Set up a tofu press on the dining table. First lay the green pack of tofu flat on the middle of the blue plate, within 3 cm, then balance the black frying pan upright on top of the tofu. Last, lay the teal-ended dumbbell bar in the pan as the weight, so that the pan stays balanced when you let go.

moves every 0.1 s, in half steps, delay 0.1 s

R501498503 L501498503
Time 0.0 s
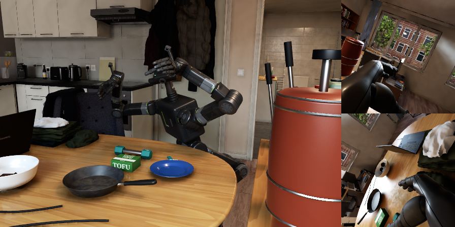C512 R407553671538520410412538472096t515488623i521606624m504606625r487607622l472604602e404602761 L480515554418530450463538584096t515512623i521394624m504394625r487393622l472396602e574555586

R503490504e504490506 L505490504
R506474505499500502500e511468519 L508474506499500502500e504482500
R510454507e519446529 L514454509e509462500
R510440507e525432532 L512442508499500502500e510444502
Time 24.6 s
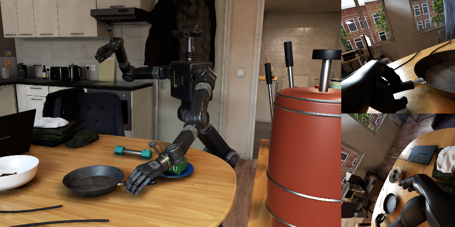C512 R407498671537520410412538472096t515488623i521606624m504606625r487607622l472604602e425535776 L464623495440578479537549579023t515475624i521436625m504436625r487435621l472432609e533578591

Lt500496500i500505500m499505500r500505500l500506500
Lt500496500i500505500m499505500r500505500l500506500
Lt500496500i500506500m500505500r500505500l500506500
Lt500496500i500506500m500505500r500505500l501506500
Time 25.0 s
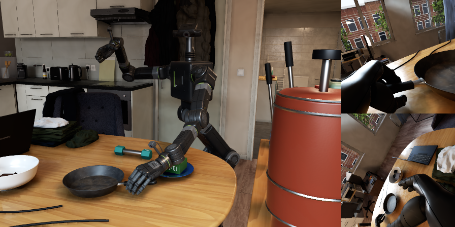C512 R407498671537520410412538472096t515488623i521606624m504606625r487607622l472604602e425535776 L464623495440578479537549579013t515470624i521442626m504442625r487442621l472440609e533578591

Lt500496500i500506500m500505500r500505500l501505500
Lt500496500i500501499m500504500r500505500l501501500
Lt500496500i500500499r500503500
Lt500495499i500507498m500502499r500504500l500501500
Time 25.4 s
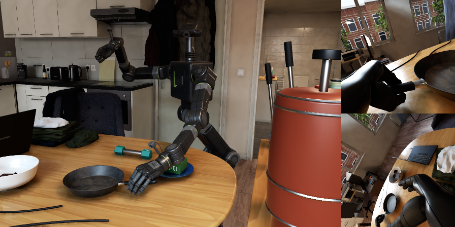C512 R407498671537520410412538472096t515488623i521606624m504606625r487607622l472604602e425535776 L464623495440578479537549579003t515466624i521447627m504448626r487448622l473446610e533578591

Lt502480492i499514494m501505497r500504500l500501499
Lt504467484i498520490m501508495l500502499
L501494503t505465482i498521490m501508496l500502499
L501478503t504470485m500505497l500501500
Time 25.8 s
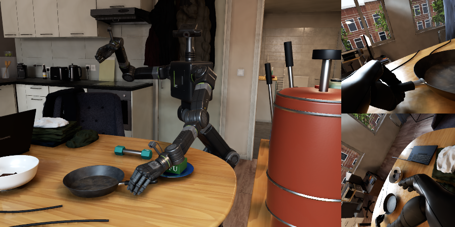C512 R407498671537520410412538472096t515488623i521606624m504606625r487607622l472604602e425535776 L464624495441578479537549579000t515461622i521451625m505453623r487452622l473447609e533578591

L501458503t504472486
L502440501i498522489
L504430502
L503430504i498521489
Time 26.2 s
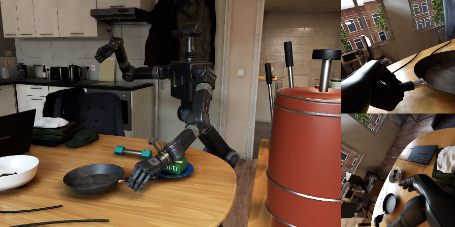C512 R407498670537520410412538472096t515488623i521606624m504606625r487607622l472604602e425535776 L464619495442579479538549578000t515460622i521450625m504455622r487453622l472448609e537580592

L501442507
L502460505
hold
hold
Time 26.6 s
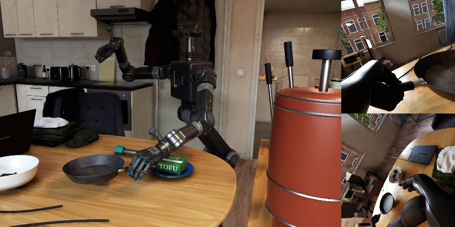C512 R407498671537520410412538472096t515488623i521606624m504606625r487607622l472604602e425535776 L464609495442579479538549578000t514460622i521452625m504455622r487453622l472448609e542580591

L501492503
L500492504503500508500
hold
L502492505
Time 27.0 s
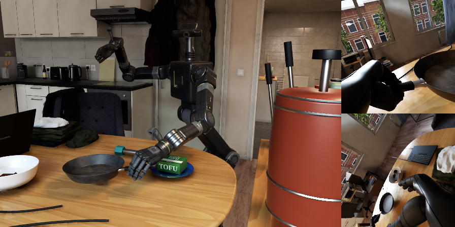C512 R407498671537520410412538472096t515488623i521606624m504606625r487607622l472604602e425535776 L464609495442578479538549578000t514460622i521452625m504455622r487453622l472448609e542580591

hold
Lt506471485i498519490
hold
L502490505504500506500
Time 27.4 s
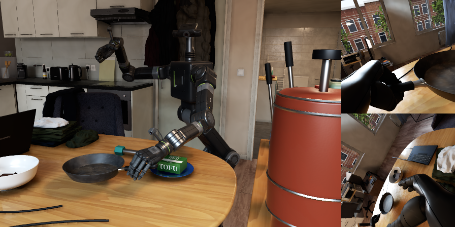C512 R407498671537520410412538472096t515488623i521606624m504606625r487607622l472604602e425535776 L464609495441578479537549579000t515460622i521452625m504455622r487453622l472448609e542580591

L502488505
hold
hold
hold
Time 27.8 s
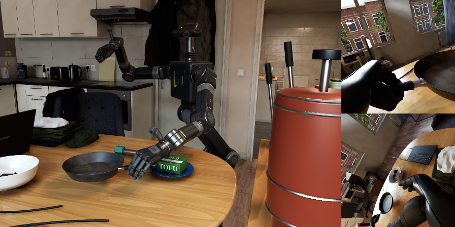C512 R407498671537520410412538472096t515488623i521606624m504606625r487607622l472604602e425535776 L464608495440578480537549579000t515460622i521452625m504455622r487453622l472448609e542580591

L524480516500498504500
L545464530500496504500
L572450545502494505500
L583446555504494506500
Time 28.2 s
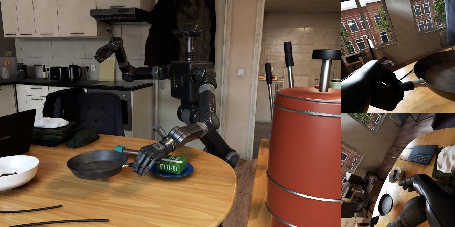C512 R406498670538520410412538472096t515488623i521606624m504606625r487607622l472604602e425535776 L470605498441578478536550579000t515460622i521452625m504455622r487453622l472448609e548582592

L592450559502494505500
L593460561502492505500
L596472563502492505500e577534561
L599482562504492506500
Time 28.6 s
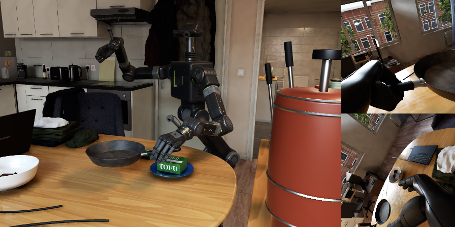C512 R407498671537520410412538472096t515488623i521606624m504606625r487607622l472604602e425535776 L488597509442577475531550581000t515460622i521452625m504455622r487453622l472448609e567589600

L602488561502492505500
L602494561502492505500
L601496563502492505500
L601498563502492505500
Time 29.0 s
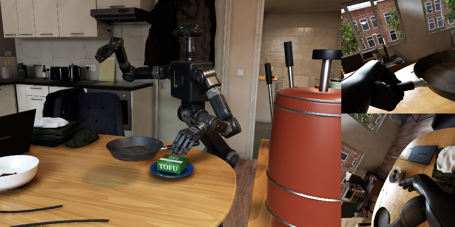C512 R407498671538520410412538472096t515488623i521606624m504606625r487607622l472604602e425535776 L507596521443577471526550583000t515460622i521452625m504455622r487453622l472448609e581594614

L601500563502492505500
L602502561502492505500
L602502561502490505500
L598502560502492505500
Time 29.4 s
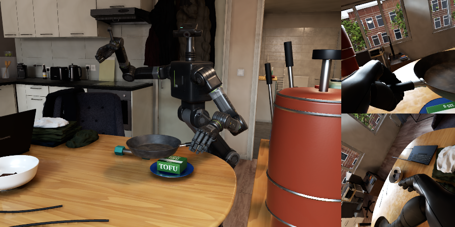C512 R407498671538520410412538472096t515488623i521606624m504606625r487607622l472604602e425535776 L527596533445577468521550584000t515460622i521452625m504455622r487453622l472448609e594595631

L585510554502492505500
L570520544502494505500
L542534529t507472486i498520489
L520538514
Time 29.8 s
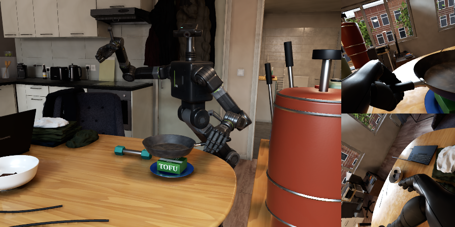C512 R407498671537520410412538472096t515488623i521606624m504606625r487607622l472604602e425535776 L542599542446577465517550585000t515460622i521452625m504455622r487453622l472448609e604592647

L505526504
Li498520490
L499498502
hold
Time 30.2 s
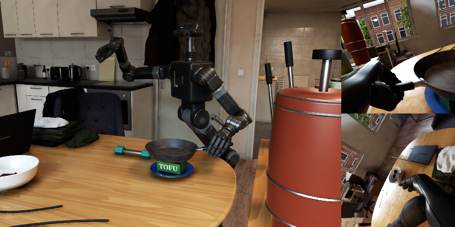C512 R407498671537520410412538472096t515488623i521606624m504606625r487607622l472604602e425535776 L544604543446577466517550585000t515460622i521451625m504455622r487453622l472448609e605591650

Li498521489
hold
hold
L496496500
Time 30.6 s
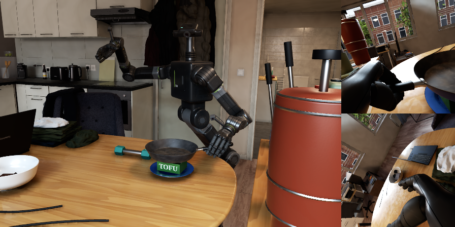C512 R407498671537520410412538472096t515488623i521606624m504606625r487607622l472604602e425535776 L544604543446577466517550585000t515460622i521452625m504455622r487453622l472448609e605591651

L494498499
hold
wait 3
L495498502
L494502499
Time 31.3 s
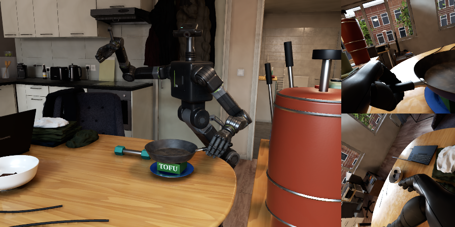C512 R407498671537520410412538472096t515488623i521606624m504606625r487607622l472604602e425535776 L544605543446577466517550585000t515460622i521452625m504455622r487453622l472448609e605592650

L494506499503500504500
L496506500
L497508501
L499508502
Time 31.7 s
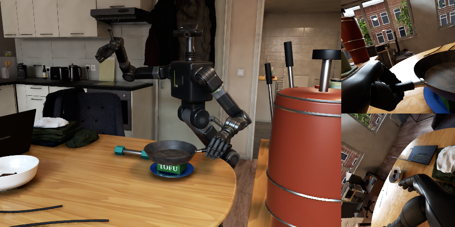C512 R407498671537520410412538472096t515488623i521606624m504606625r487607622l472604602e425535776 L543607542446577466517549586000t515460622i521452625m504455622r487453622l472448609e604592650

L499508502
L498506504
L496506503
L496508503
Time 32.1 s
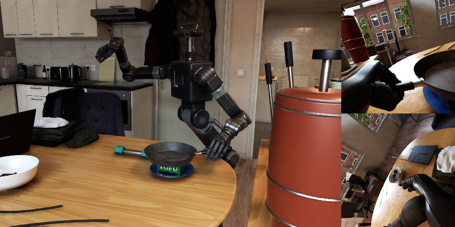C512 R407498671537520410412538472096t515488623i521606624m504606625r487607622l472604602e425535776 L543609542446577466517549586000t515460622i521451625m504455622r487453622l472448609e604592650

L499496502500500504500
L499492502501500503500t506473487i498523488
hold
hold
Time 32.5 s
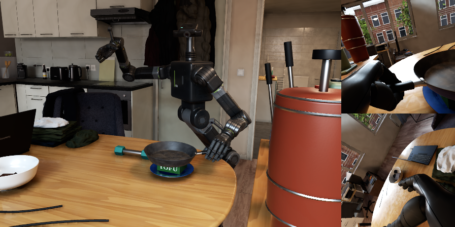C512 R407498671537520410412538472096t515488623i521606624m504606625r487607622l472604602e425535776 L543609543446577466516549586000t515459622i521451625m504455622r487453622l472448609e604592650

L497496501
hold
Lt506474487i498521489
L497498501499500497500t503487495i499511495m500502499
Lt500501500i499500500m500499500
Li500499500r500499500l500499500
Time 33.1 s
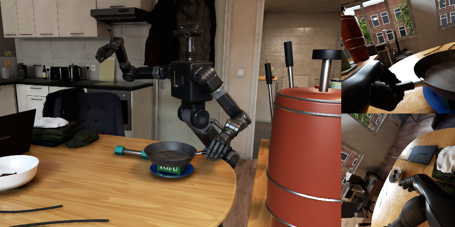C512 R407498671537520410412538472096t515488623i521606624m504606625r487607622l472604602e425535776 L543609542447577466517549585000t515460622i521451625m504455622r487453622l472448609e604593650

Lt500501500i501498500m500498500r500498500l500498500
Lt500501500i500498500m500497500r500497500l500497500
Lt500503500i500497500m500496500r500496500l500496500
Lt500512501i500487500m500487501r500490500l500489500
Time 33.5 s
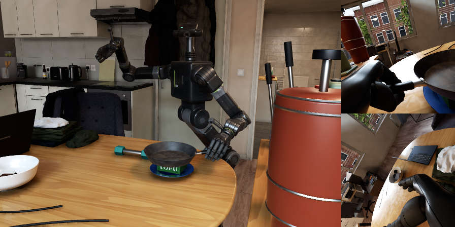C512 R407498671537520410412538472096t515488623i521606624m504606625r487607622l472604602e425535776 L543609543447578466517549585000t515462622i520449625m504453622r487451622l472446609e604593650

Lt500519502i500487500m500481503r500480500l500484501
Lt500520502i500484500m500478503r500476501l501485501
Lt500512501i500485500m500484502r500483500l500486500
Lt500504500
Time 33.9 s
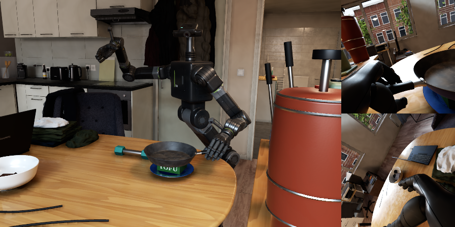C512 R407498671537520410412538472096t515488623i521606624m504606625r487607622l472604602e425535776 L543609543447578466517549585030t515479624i520435625m504434625r487432622l472430610e604593650

Lt500499500m500496500
Li501499500
Ll501499500
L505488504
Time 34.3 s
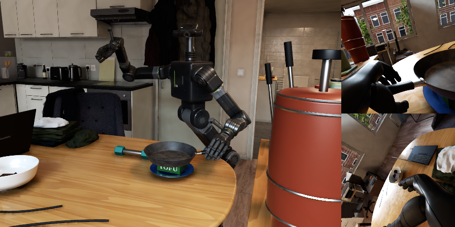C512 R407498671537520410412538472096t515488623i521606624m504606625r487607622l472604602e425535776 L543609543447578466517549585043t515483624i521424625m504424625r487424622l472422609e604593650

L516470512
L526448519
L526428519
L499420511
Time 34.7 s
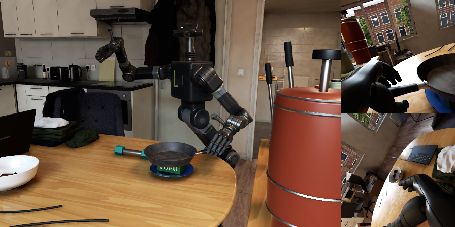C512 R407498671537520410412538472096t515488623i521606624m504606625r487607622l472604602e425535776 L546602545447578466517549586043t515482624i521425625m504424625r487424622l473421609e606590652

L457422497502500501500
L418434486504502502500
L398448481
L391462482502502501500
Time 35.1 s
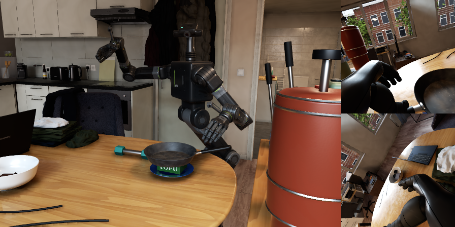C512 R407498671537520409412538472096t515488623i521606624m504606625r487607622l472604602e425535776 L537589544446578468517548586043t515482624i521425625m504424625r487424622l473421609e605591646

L388468485502502501500
L385474490504502500500
L385478496506504501500
L387484506506504501500
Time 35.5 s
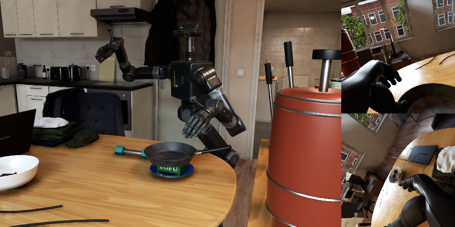C512 R407498671537520410412538472096t515488623i521606624m504606625r487607622l472604602e425535776 L515583541445578470518546587043t515482624i521425625m504424625r487424622l473421609e591597630

L388490518507506503500
L388494531507506503500
L395498545510506502500
L403500560511508501500
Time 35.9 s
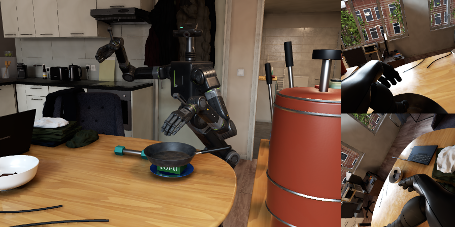C512 R407498671537520410412538472096t515488623i521606624m504606625r487607622l472604602e425535776 L493582545443579476520542589043t515482624i521425625m504424625r487424622l473421609e577599620

L413502572511508501500
L425508584512508503500
L434516593512508503500
L445528593513508502500
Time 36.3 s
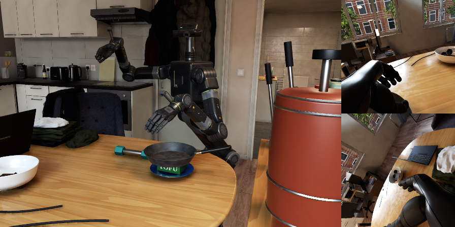C512 R407498671537520410412538472096t515488623i521606624m504606625r487607622l472604602e425535776 L476583560441579485524535591043t515482624i521425625m504424625r487424622l473421609e564603620

L453540595513508502500
L462552590511508501500
L467562588511508501500e504520566
L469568585511508501500e514514560
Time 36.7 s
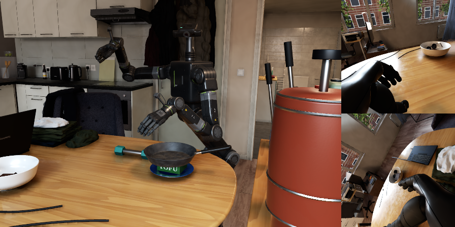C512 R407498671537520410412538472096t515488623i521606624m504606625r487607622l472604602e425535776 L467592578440580494529528592043t515482624i521425625m504424625r487424622l473421609e559608631

L472570582511508501500e527506541
L477564571509506500500e527502533
L482552556507504499500e523500522
L489532532504502500500e513498510
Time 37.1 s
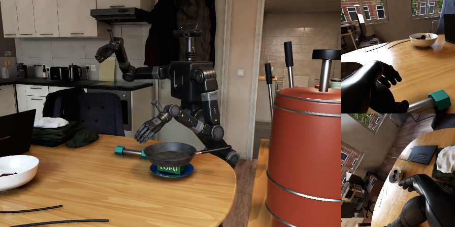C512 R407498671537520410412538472096t515488623i521606624m504606625r487607622l472604602e425535776 L462605593440580502533522592043t515482624i521425625m504424625r487424622l473421609e563610640

L496514514
L501502503502502501500
hold
hold
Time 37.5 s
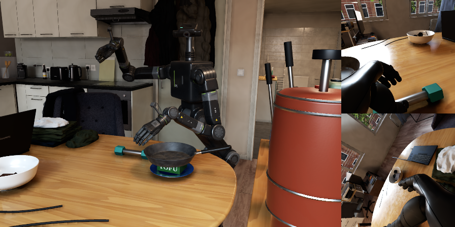C512 R407498671537520410412538472096t515488623i521606624m504606625r487607622l472604602e425535776 L461608597440580504534521592043t515482624i521425625m504424625r487424622l473421609e565609642

L491526500e504500502
L482554500e511498492
L475570501e506498496
L475562501499500502500e497502505
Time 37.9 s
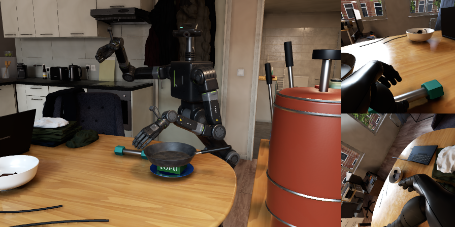C512 R407498671537520410412538472096t515488623i521606624m504606625r487607622l472604602e425535776 L458615597440580504534520592043t515482624i521425625m504424625r487424622l473421609e566609641

L474552503e488504512
L479542503e491502500
L486522502e494500495
hold
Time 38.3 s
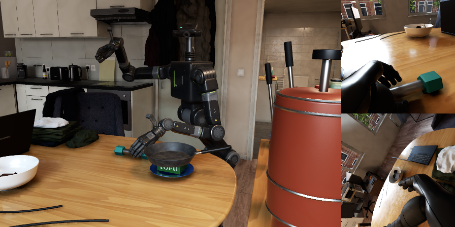C512 R407498671537520409412538472096t515488623i521606624m504606625r487607622l472604602e425535776 L453625597439579504534521592043t515482624i521425625m504424625r487424622l473421609e565609642

L500500500
Lt500497500i500502500m500503500r500503500l500503500
Lt500495500i500505500m500505500r500505500l500505500
Lt500495500l500505500
Lt500496500i500505500m500505500r500505500l500505500
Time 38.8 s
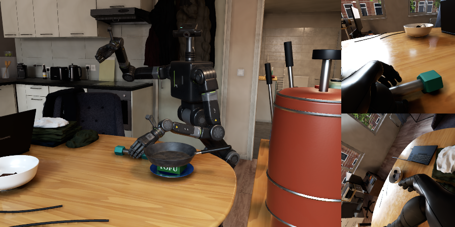C512 R407498671537520410412538472096t515488623i521606624m504606625r487607622l472604602e425535776 L453625597439579504534521592038t515480624i521427625m504427625r487427622l473424609e565609641

Lt500496500i500505500m500505500r500505500l500505500
Lt500496500i500505500m500505500r500505500l500505500
Lt500496500i500505500m500505500r500505500l500505500
Lt500496500i500505500m500505500r500505500l500505500
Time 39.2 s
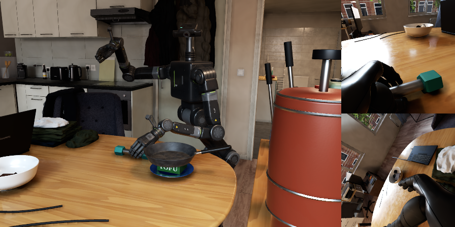C512 R407498671537520410412538472096t515488623i521606624m504606625r487607622l472604602e425535776 L453625597439579504534521592027t515475624i521433625m504433625r487433622l472430609e565609641

Lt500496500i500505500m500505500r500505500l500499500
Lt500501500i499500500m500505500r500505500
Li500499500m500505500r500505500
Lt500492498i500505498m500501499r500505500l500501500
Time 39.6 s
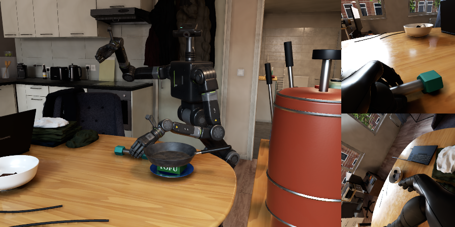C512 R407498671537520410412538472096t515488623i521606624m504606625r487607622l472604602e425535776 L453625597439579504534521592021t515474625i521436626m504438625r487439622l473431609e565609641

Lt502477493i500513496m500505497l500501500
Lt504465486i499519493m500508495l500502500
L502498501t505462483i499521492m501510495l500502500
L502484501t505463484
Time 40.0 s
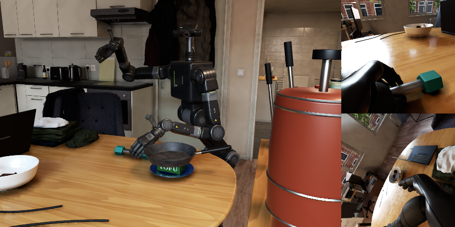C512 R407498671537520410412538472096t515488623i521606624m504606625r487607622l472604602e425535776 L453625597439579504534521592018t514471624i521437625m504439625r487441622l472432609e565609641

L502466501r500504499l500502500
L500444500
L499426497r501500500l500502500
L503426499
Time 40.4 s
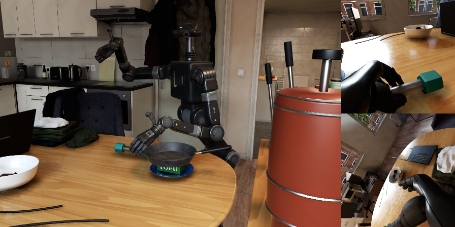C512 R406498671537520410412538472096t515488623i521606624m504606625r487607622l472604602e425535776 L453620597440580504534521592018t514472624i523437625m505439625r487444621l473433609e564609640

L504436500
L504458500
hold
L502492501
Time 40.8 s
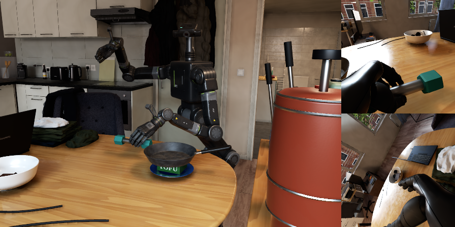C512 R407498671537520410412538472096t515488623i521606624m504606625r487607622l472604602e425535776 L453610597440580504534521592018t514472624i523438625m505439625r488443622l473433609e561609637

Lt506463483r499500500l500502500
hold
hold
L504492502
L506492501
